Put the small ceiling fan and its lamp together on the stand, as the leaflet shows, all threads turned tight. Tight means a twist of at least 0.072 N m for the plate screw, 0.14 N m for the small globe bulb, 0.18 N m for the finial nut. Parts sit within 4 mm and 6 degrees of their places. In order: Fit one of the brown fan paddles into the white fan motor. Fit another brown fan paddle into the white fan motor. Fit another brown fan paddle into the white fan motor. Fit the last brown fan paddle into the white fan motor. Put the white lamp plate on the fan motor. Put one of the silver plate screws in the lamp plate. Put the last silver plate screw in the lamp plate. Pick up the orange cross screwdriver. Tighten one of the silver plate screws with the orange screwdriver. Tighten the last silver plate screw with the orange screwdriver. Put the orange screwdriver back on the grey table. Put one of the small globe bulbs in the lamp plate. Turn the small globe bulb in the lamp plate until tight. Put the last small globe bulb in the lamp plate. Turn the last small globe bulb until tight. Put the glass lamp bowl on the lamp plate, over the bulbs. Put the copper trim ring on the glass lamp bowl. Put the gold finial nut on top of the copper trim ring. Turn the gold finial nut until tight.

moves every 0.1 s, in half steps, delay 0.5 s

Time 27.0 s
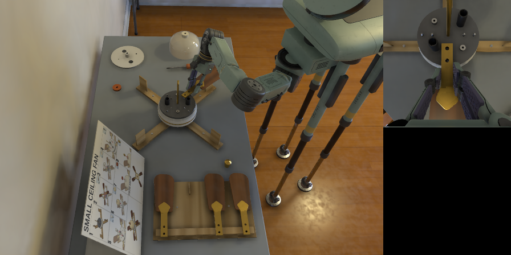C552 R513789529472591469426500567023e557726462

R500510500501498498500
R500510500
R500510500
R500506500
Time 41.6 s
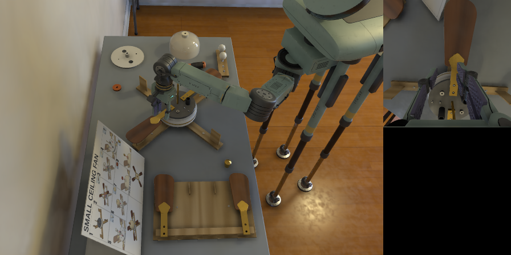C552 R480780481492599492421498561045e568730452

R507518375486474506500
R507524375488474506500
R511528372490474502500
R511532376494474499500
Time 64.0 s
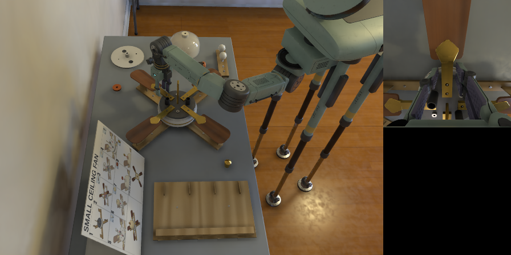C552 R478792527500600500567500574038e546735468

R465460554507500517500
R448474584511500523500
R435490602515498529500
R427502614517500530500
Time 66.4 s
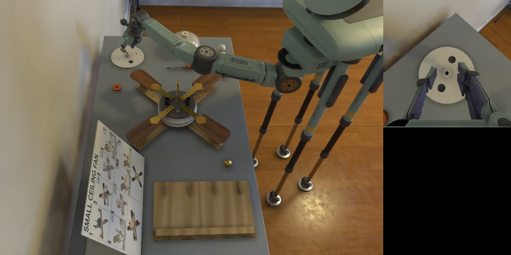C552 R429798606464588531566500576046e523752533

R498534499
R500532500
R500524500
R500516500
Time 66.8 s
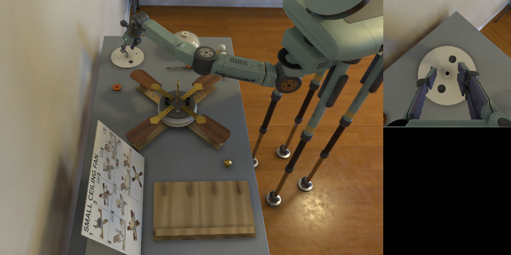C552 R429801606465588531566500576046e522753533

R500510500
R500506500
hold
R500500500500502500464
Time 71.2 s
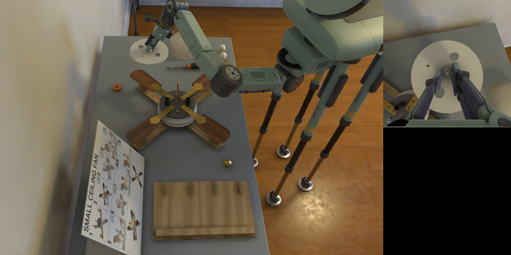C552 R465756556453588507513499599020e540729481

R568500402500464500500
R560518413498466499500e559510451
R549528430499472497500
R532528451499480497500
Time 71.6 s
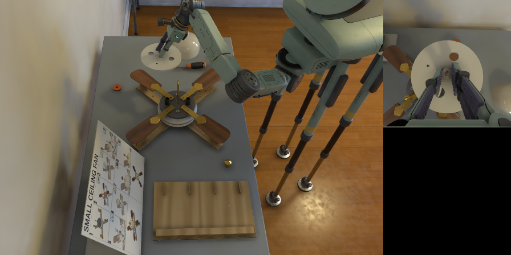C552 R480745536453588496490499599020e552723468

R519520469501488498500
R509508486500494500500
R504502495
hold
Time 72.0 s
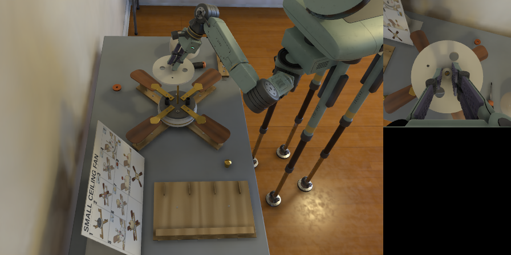C552 R493746517455588484466499594020e567722457

R500498500
hold
hold
R500500500
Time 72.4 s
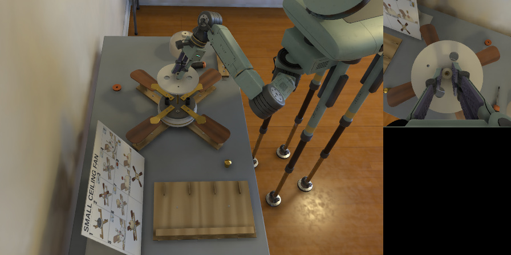C552 R497750511457588481458499591020e572724452

R500502500
R502506501
R502508501498500499500
R500512500
R499518502
R500524500
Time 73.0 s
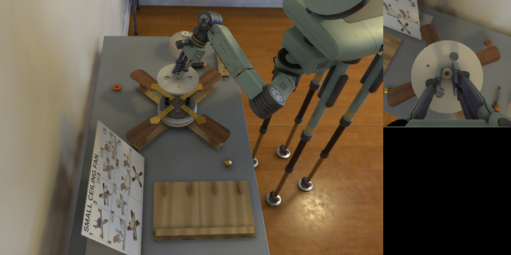C552 R497750511457588481459499591020e572724452

R502532501
R502542501
R500550500
R500556500
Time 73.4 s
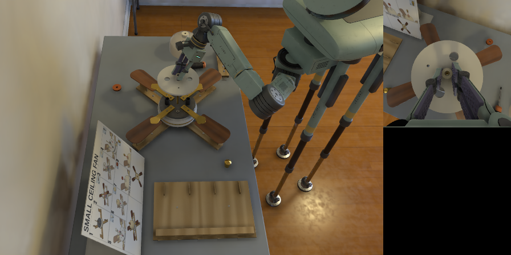C552 R497752511457588480459500591020e572725452

R500560500
R502556501
R502548501
R502538501
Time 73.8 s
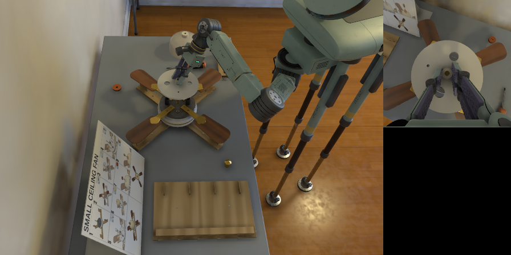C552 R497759511457588480458500591020e572727451

R500530500
R501518498
R502508501
R502502501
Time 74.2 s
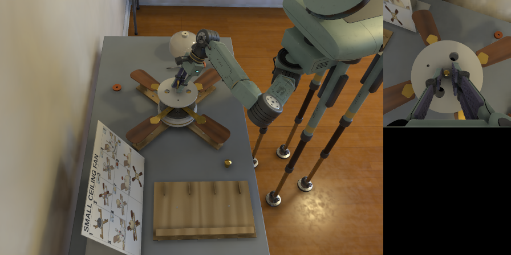C552 R497772511457588480458500591020e572732449

hold
hold
hold
hold
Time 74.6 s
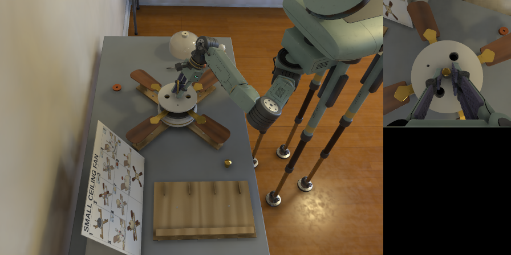C552 R497779511457588480459500591020e571735448

R500500500
R500504500
R500508500
R500510500
R500510500
R500510500e496512498
R500508500
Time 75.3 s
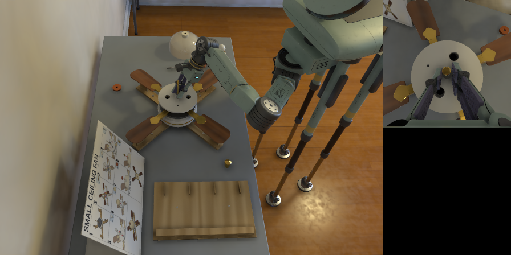C552 R497779511457588480459500591020e571735448

R502508501
R502508501
R500510500
R500510500
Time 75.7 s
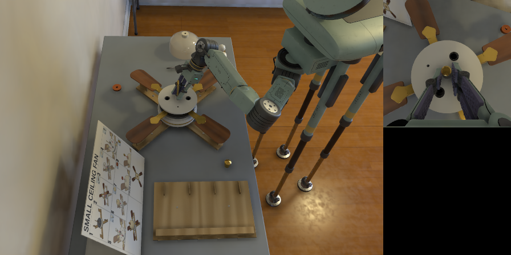C552 R497782511457588480459500591020e571736447

R500510500
R502508501
R500508500
R500506500
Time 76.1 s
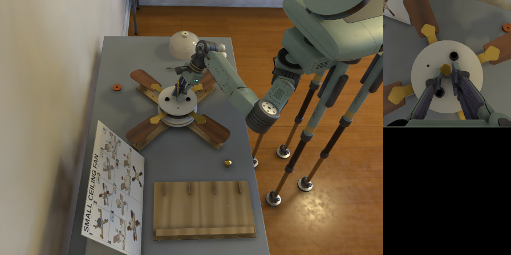C552 R497784511457588480459500591020e571738447

hold
R500500500
hold
hold
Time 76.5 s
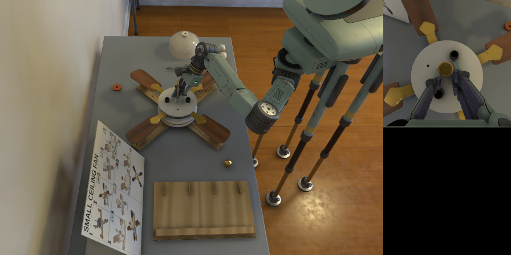C552 R497786511457588480459500591020e571739447

hold
hold
hold
R500500500500500500516
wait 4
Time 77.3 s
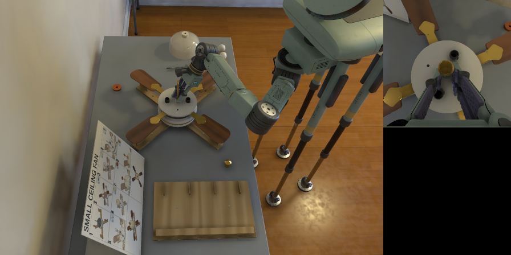C552 R497786511457588480458500591020e571739447

hold
R502498501
R504492502
R507484503
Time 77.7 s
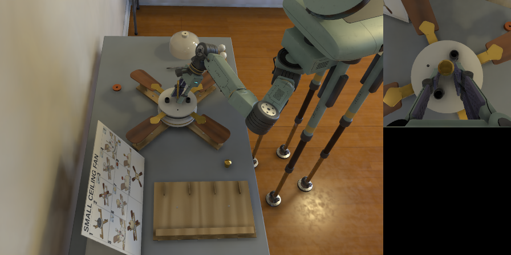C552 R497786511457588480458500591035e571740447

R513472504
R522460510498502499500
R531450519498506499500
R538450532495514497486
R546458547491528496500
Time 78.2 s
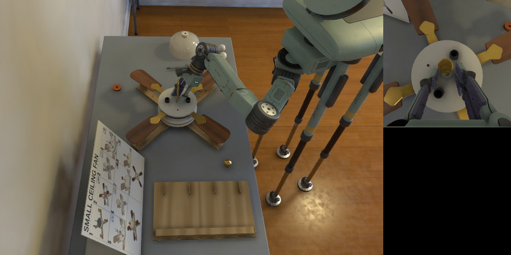C552 R497786511457588480458500591036e571739447

R556472567486542493500
R563488581479556492500
R567500595478566490500
R568508597479570488500e447490541
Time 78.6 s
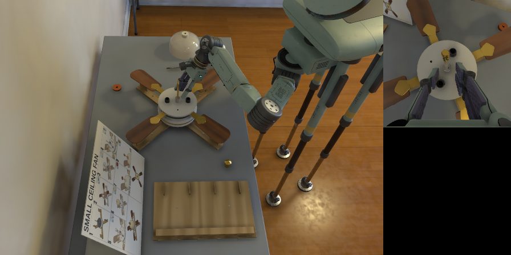C552 R502777514457588481460501592036e572735448

R569514596480570486500e438496546
R569518596482572482500
R567522595483572481500
R566526594484572477500
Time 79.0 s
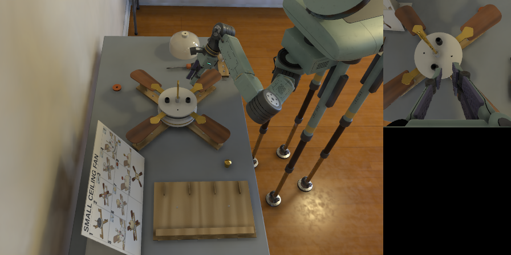C552 R513771527455588484488512599022e569729452

R564530589485570475500
R561536585489568472500e429528574
R559546580490568471500
R552558572490570471500
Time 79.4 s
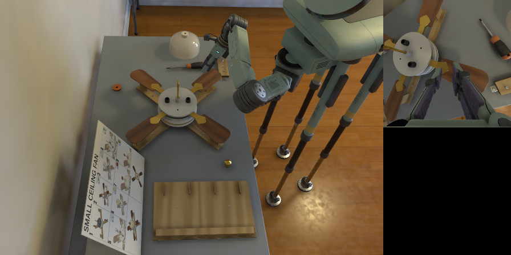C552 R528773547458590493539525589022e558726461

R543562558491564473500
R534562550492558474500
R525554536494546480500
R516540523496532485500
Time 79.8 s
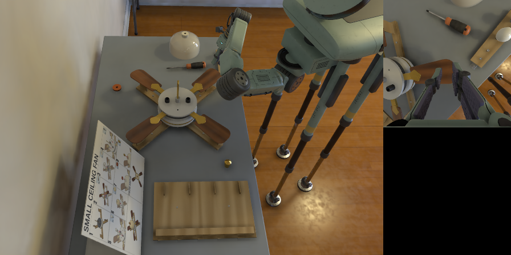C552 R541779565472596501581523554022e543728476

R508522511500518491500
R503508504
hold
hold
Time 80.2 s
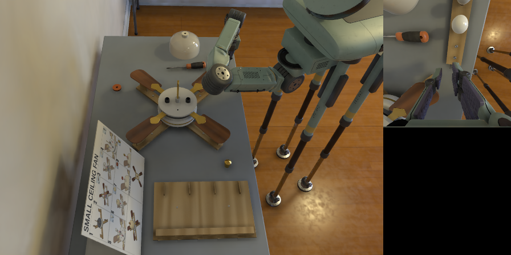C552 R551792578493600501599507510022e531738491

R500504500
R501510498
R500518496
R500524496499500502500
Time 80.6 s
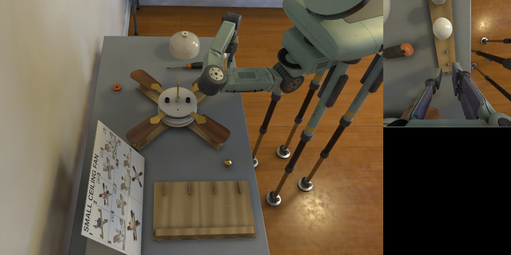C552 R553798582501600500600499493022e528744495

R500532496
R501534498
R501530498e497518501
R501524498e497520501
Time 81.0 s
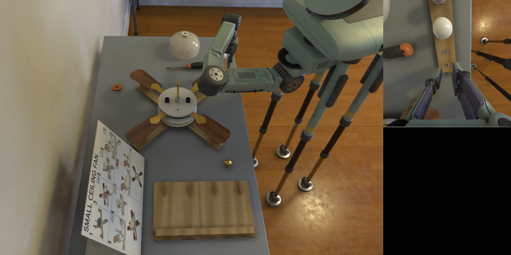C552 R553799582501600500600499494022e528744495

R500516500
R500510500
hold
hold
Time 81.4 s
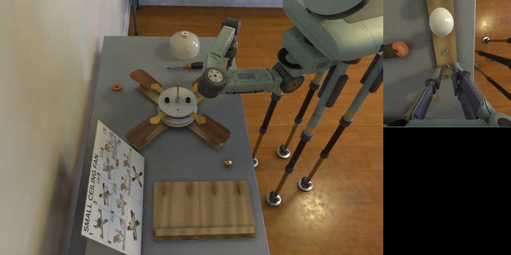C552 R553806581500600500600500494022e528747494

R500500500500500500478
hold
hold
hold
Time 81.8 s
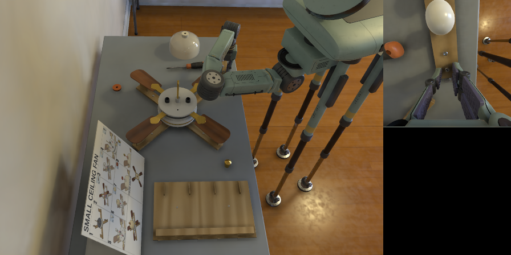C552 R553809581500600500600500494022e528749494

hold
hold
hold
hold
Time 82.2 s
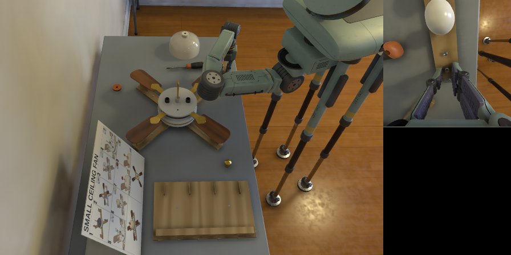C552 R553809581500600500600500494017e528749494

hold
R500496500
R500490500
R500482500
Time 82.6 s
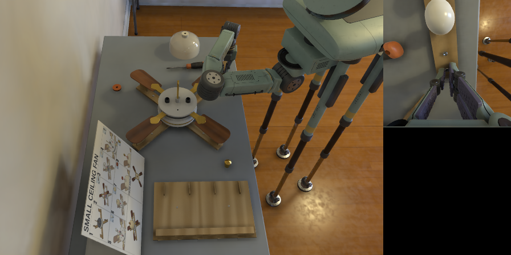C552 R553809581500600500600500494008e528749494

R500472500
R500466500
R500466500
R500474500
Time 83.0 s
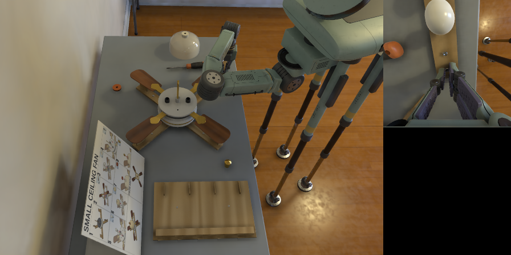C552 R553809581500600500600500494008e528749494

R500480500
hold
hold
hold
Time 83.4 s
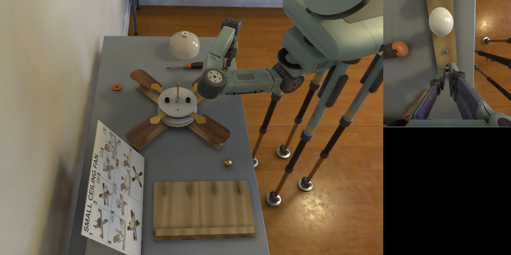C552 R553803581500600500600500494008e528747494

R497488492501496503500
R492472480504492506500
R483450463508488511500
R475434446510482516500
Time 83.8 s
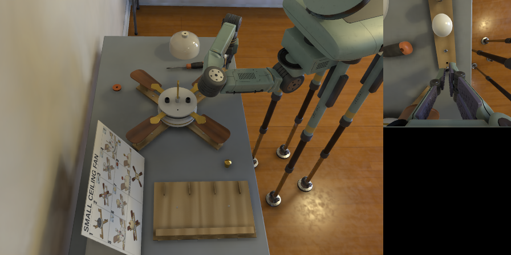C552 R553799581500600500600500494008e528744494

R467426426511478519500
R458426408508476520500e570494396
R448436392507474519500e597486387
R444452391502474514500e604484395
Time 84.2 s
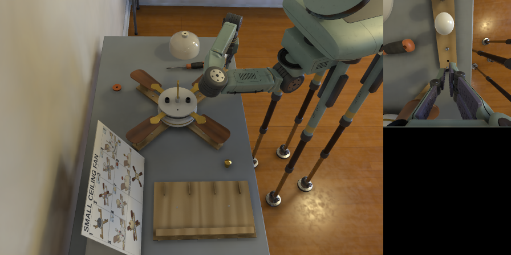C552 R553796579498600501600502497008e530743491

R439466386499472511500e607492407
R436476380498472508500e612492421
R435484377496474503500e600502435
R438490379497474496500e593492454
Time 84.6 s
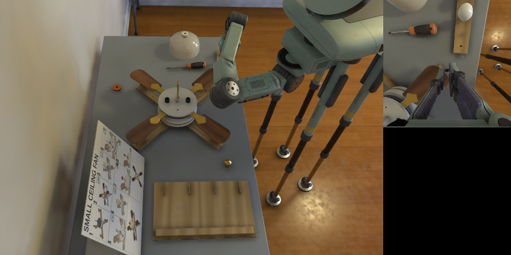C552 R546781564484598508598515512008e542740471

R435500382498474490500e575490469
R430506382498474486500e547500481
R424520395498474481500e511510492
R418534412501474480500e491484509
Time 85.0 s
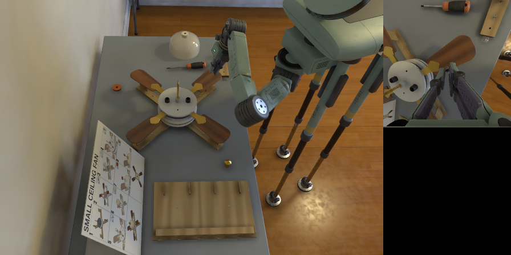C552 R533773540474597505592523531008e565738451

R418542431502476479500e474480516
R423542447502478481500
R441536469502486487500
R462524486499492493500
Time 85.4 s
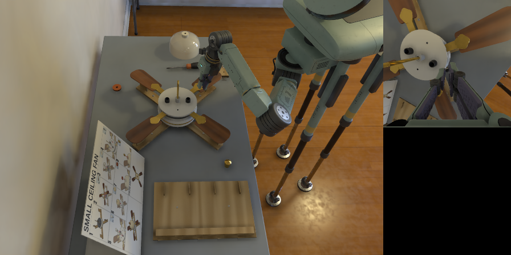C552 R519772514481598500586517548008e580738443

R482512496499496497500
R494506499
R499502502
hold
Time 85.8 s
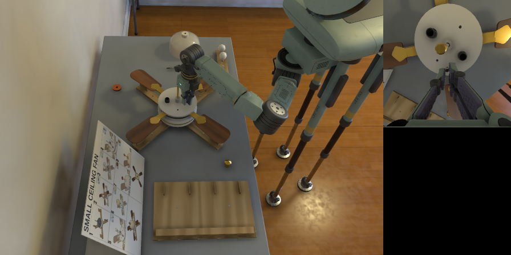C552 R503780498497600500578503563008e576737445

hold
hold
hold
R499504502
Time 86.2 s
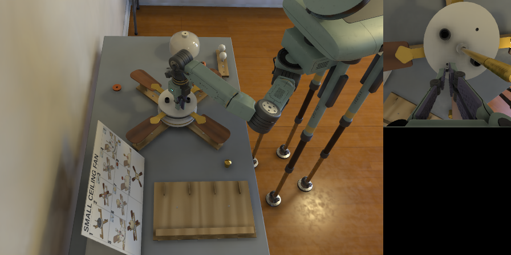C552 R498783496500600500575500566008e572738447

R496506503
R496510503
R498510504
R499512502
R500512500
